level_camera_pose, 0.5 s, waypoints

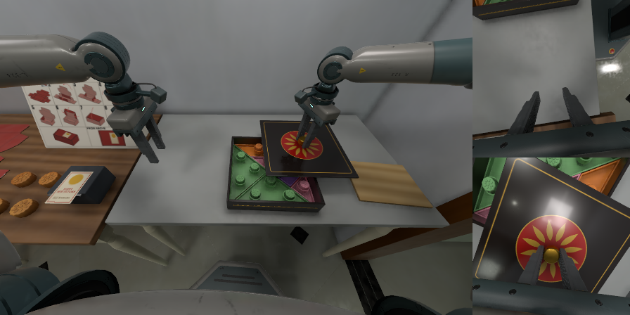R 250 405 436, 1 100 1, -27 -1 96, 33. L -247 359 335, 0 100 0, -4 0 -100, 49. Base. Camera 1290, 0 75 66, 100 0 0
R563601359501600501473499596033 L438590334500600500496500400049 B500500500

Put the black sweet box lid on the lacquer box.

R535601342500600500471500596014 B500499500
